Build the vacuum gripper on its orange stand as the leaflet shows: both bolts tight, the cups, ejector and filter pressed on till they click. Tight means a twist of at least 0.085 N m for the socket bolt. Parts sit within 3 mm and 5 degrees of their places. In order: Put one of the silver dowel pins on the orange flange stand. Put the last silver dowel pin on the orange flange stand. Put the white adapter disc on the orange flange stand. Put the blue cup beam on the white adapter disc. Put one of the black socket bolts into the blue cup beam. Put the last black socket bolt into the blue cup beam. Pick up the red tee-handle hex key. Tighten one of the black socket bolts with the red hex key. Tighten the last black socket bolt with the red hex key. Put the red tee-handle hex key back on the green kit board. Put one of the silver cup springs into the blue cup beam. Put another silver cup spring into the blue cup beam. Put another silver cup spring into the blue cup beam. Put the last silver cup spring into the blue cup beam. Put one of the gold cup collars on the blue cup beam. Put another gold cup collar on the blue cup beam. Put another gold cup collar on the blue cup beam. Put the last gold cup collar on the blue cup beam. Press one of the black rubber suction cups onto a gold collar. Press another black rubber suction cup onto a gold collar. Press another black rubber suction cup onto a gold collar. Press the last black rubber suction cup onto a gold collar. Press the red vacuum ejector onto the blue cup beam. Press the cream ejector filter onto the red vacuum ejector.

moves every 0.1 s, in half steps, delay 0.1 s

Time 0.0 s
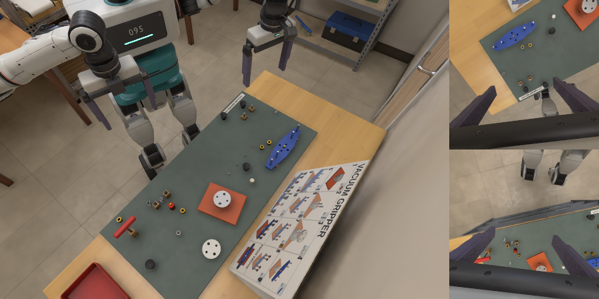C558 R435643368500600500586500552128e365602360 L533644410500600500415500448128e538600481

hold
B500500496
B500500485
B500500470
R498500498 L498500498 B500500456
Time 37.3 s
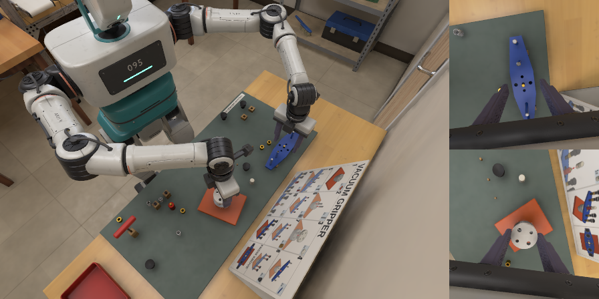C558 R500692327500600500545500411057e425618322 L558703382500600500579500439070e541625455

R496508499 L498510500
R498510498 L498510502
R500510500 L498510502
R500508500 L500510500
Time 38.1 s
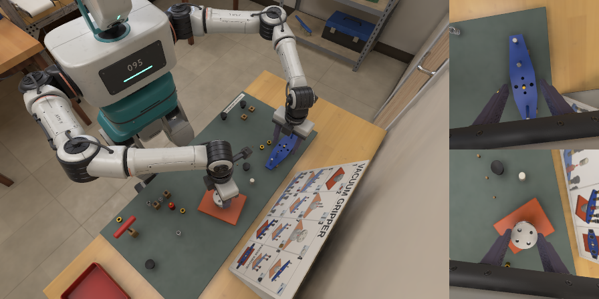C558 R499695327500600500545500411057e425620321 L558706382500600500579500439070e541627455

R500510500 L500508500
R500510500 L500508500
R500508500 L500506500
R500508500
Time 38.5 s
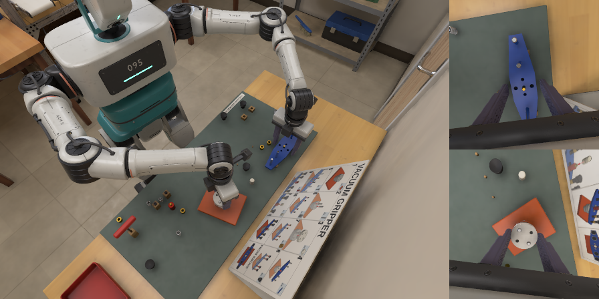C558 R499698327500600500545500411057e425621321 L558708382500600500579500439070e541628454

R500506500
hold
hold
R500500500
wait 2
L500500500
R500500500500500500514 L500500500500500500460
R500500500500500500513 L500500500500500500460
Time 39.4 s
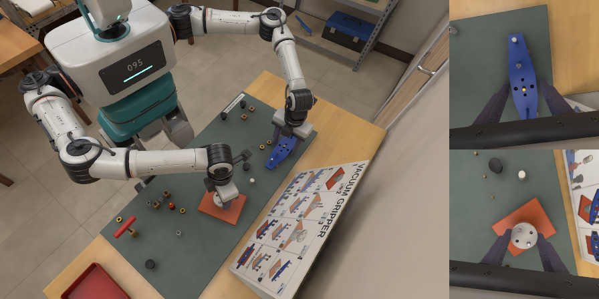C558 R499698327500600500545500411057e425622321 L558709382500600500579500439070e541628454

L500500500500500500460
L500500500500500500460
L500500500500500500490
L500500500500500500490
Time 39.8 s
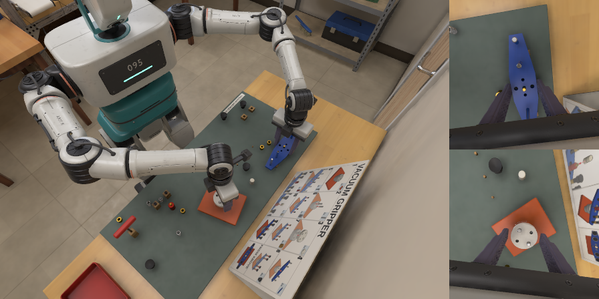C558 R499698327500600500545500411070e425622321 L558709382500600500579500439056e541628454

L500500500500500500490
R500490500 L500488500
R498476500 L498472498
R484456502 L484450485500508500500
R464442504500502500500 L471440472500518500500
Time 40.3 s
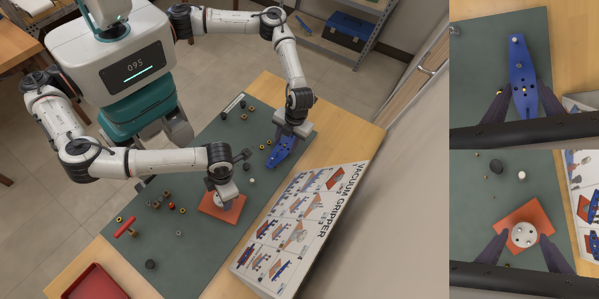C558 R499696327500600500545500411070e425620321 L558706382500600500579500439056e541627455

R436460506 L456452459500528500500
R414490509500502500460 L448474450500534500500
R404506509502504500460 L445488447500536500500
R401510508502504502460 L445488447500536500500
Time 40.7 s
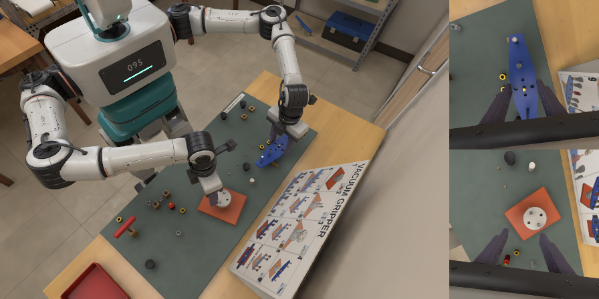C558 R487688329501600499544499410070e413614314 L549697374500600500566500425056e540623448

R400510510500504502460 L444488449500534500500
R400510510500504502471 L446488449498534500500
R400510510 L446488449498536500500
R402510509502504502500e417498486 L446488449500536500500
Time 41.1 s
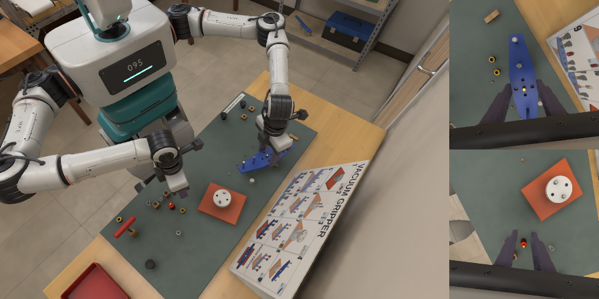C558 R465690330501600499541499409030e394614306 L537694363500600500543500410056e537622438

R406510509 L446488449500534500500
R410510510500502502500 L445488447500534500500
R432508507500502502500 L445488447500534500500e469488445
R456504504 L446488449498536500500
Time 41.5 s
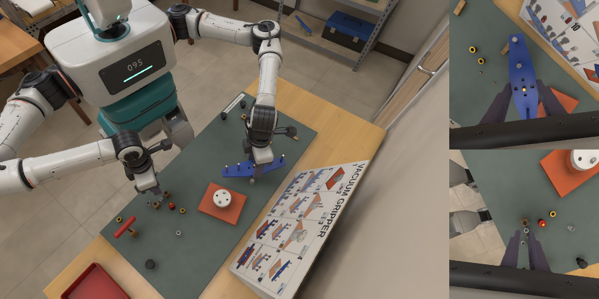C558 R445692333501600500539499408018e375614303 L525692351500600500518500402056e532622426

R478502501 L446488449498536500500
L446488449500534500500
L446488449500534498500
L446488449498536498500
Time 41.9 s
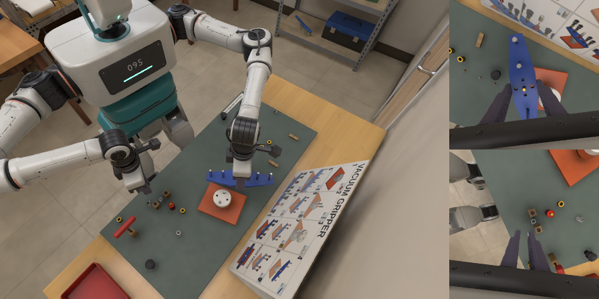C558 R439692333501600500539500408018e369615304 L513689340500600500491500400056e525620414

L448492450498534500500
L453500453500530500500
L468514468500520500500
L484524485498510500500
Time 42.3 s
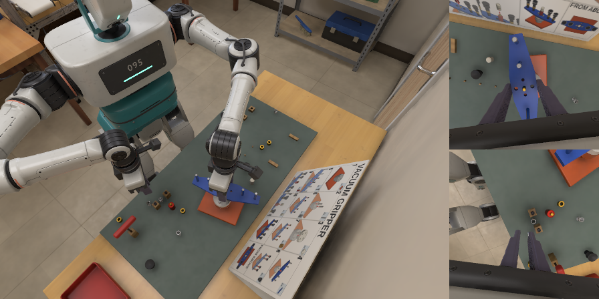C558 R439692333500600500539500408018e370615304 L502688329500600500466500406056e514620403

L497518497
hold
hold
L500500500
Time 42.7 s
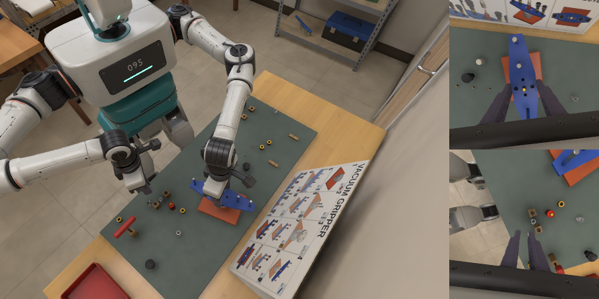C558 R439692333500600500539500408018e370615304 L500692327500600499462499408056e513622401

hold
L500502500
L500506500502500500500
L502508500
L502508500
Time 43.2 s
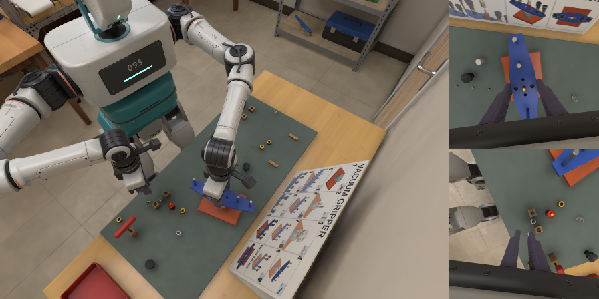C558 R439692333500600500539500408018e370615304 L500692327500600500462500408056e512623401

L500508500
L500510500
L500510500
L500508500
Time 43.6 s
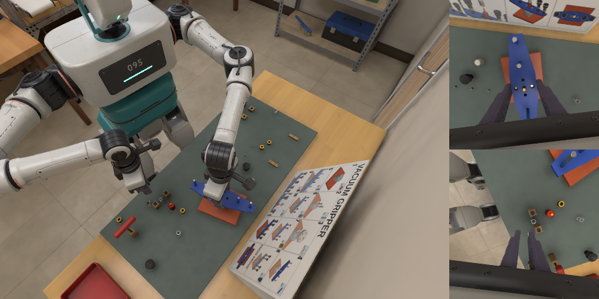C558 R439692333500600500539500408018e370615304 L500694327500600500462500408056e512624401

hold
hold
L500504500500500500514
L500504500500500500512
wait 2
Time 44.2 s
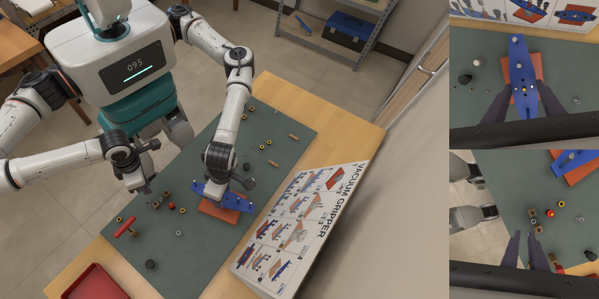C558 R439692333501600500539500408018e370615304 L500695327500600500462500408056e512624401

hold
L500500500
L500492500
L500478500
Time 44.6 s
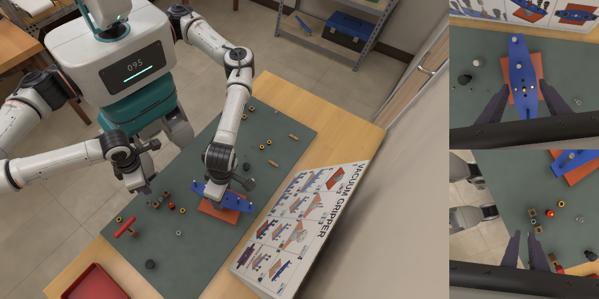C558 R439692333500600500539500408018e370615304 L500696327500600500462500408068e512625401

L503458505
L508436519
R504502501500504500500 L521440540500500498500
R511504502500508500500 L537472566499500496500
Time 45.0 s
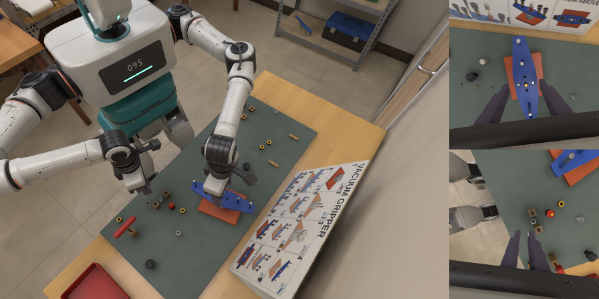C558 R439692333500600500539500408018e370615304 L501687329500600500462500408068e514620403

R523506503500512502500 L547502584499500496462
R538510504500520502500 L551514591499500496500
R546516504500526500500 L549518592499500496500
R548526504500528498500 L549518592499500496500
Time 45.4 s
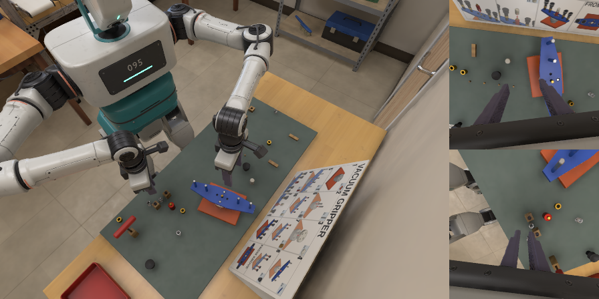C558 R444694333500600501529501404018e376615303 L510685345504600498462500408068e528617419

R537530502500524500500 L549518592499500496500e540496589
R521530502 L551516591501500494500e532496589
R506524501 L549514592
R500512500498500498500 L549516592499500496500
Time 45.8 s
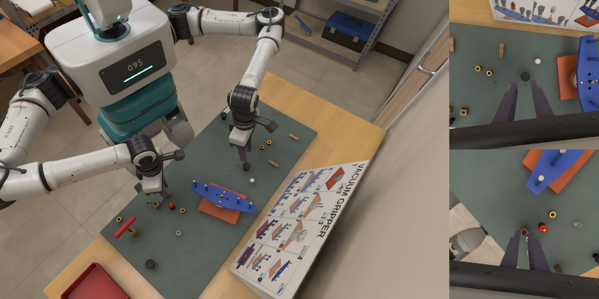C558 R451700334499600501513501401018e385618304 L521688365508600496462500408030e537617439

L550516589499498494500
L549516590
L549516590501500496500
L549516592499500494500
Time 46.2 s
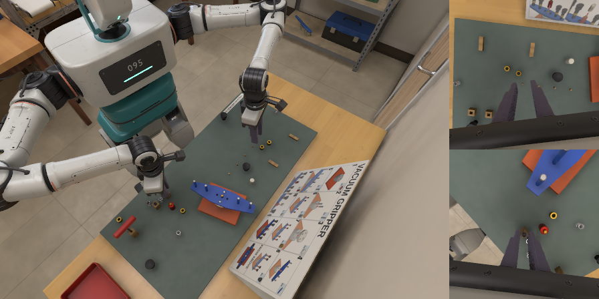C558 R451701334500600500513500401018e385618303 L532692385511599495462500407030e541620461

L549514592499500494500
L549514590499500496500
L549516590501500496500
L550516589501500494500
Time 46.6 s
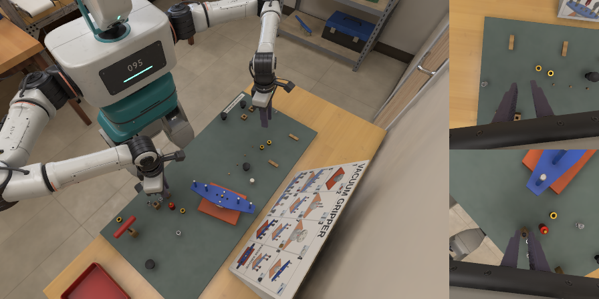C558 R451701334500600500513500401018e385618303 L542695405515599493462499408030e538625484

L548518588499500494500
L545524582499500496500
L535530564499500496500
L517534531
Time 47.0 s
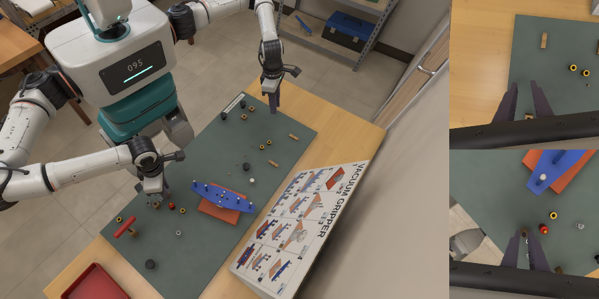C558 R451701334500600500513500401018e385618303 L553699424518598492462500408030e529628503

L504528507
L502514500
hold
hold
